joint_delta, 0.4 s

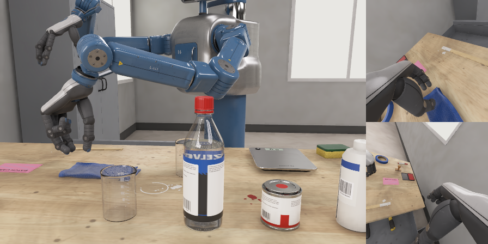R joints 86 30 -67 103 56 -97 64, 777 -63 1225, 0 0 -100, 100 0 0, 136, tips 21 -15 175, 30 148 177, 6 149 178, -18 150 173, -40 147 146. L joints 62 33 -38 56 72 -84 -48, 902 377 977, -8 11 -99, -54 83 14, 39, tips 22 -36 177, 33 -97 178, 9 -96 178, -14 -57 94, -30 -55 85. Torso joints 435. Camera 1197 1219 1199, -62 -76 -18, -77 63 0

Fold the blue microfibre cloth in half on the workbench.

R500500500501500500500500 L490503499497467535563501t500500500i500500500m500500500r500499499l500500500
